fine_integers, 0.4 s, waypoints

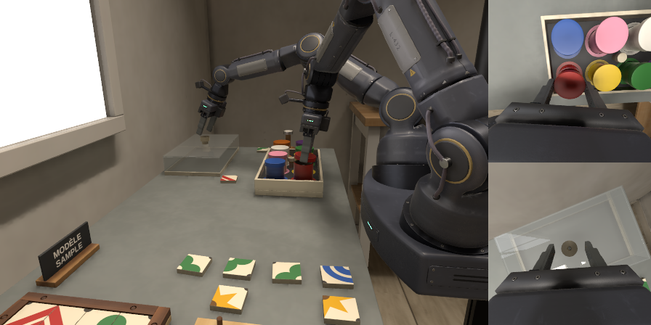R 694 -461 124, 42 -12 -90, -28 -96 0, 59. L 316 -180 112, 15 -2 -99, -15 -99 0, 59. Base. Camera 321 740 366, 18 -94 -29, -98 -18 -3
69410,-46113,12398,29738,-4247,6776,5948,31568,-17968,11154,31156,-2321,2443,5870,0,0,0

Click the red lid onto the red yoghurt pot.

69460,-46010,12440,29722,-4251,6803,5948,31604,-17879,10995,31140,-2330,2420,5487,-16,-14,-1
